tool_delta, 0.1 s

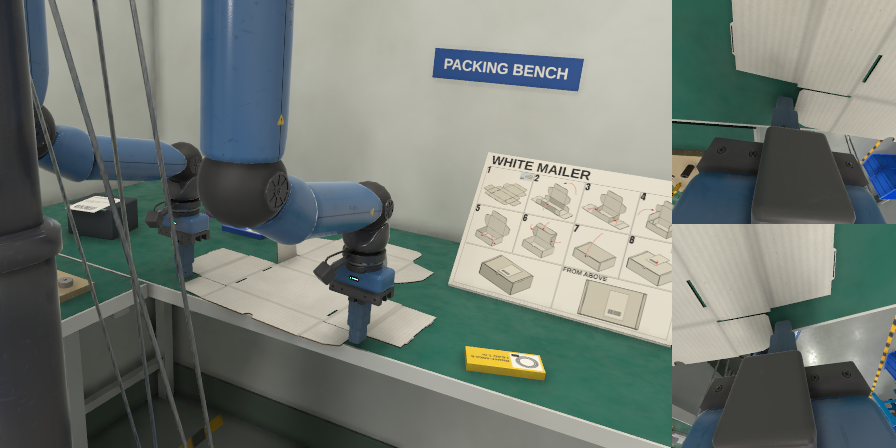R 66 482 904, 0 100 0, 83 0 -56, 0. L -276 483 1131, 0 100 0, 83 0 -55, 0. Base. Camera 502, 2 31 95, 100 -6 0

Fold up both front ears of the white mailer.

R499495508500500500500 L500504507500500500501 B500500500
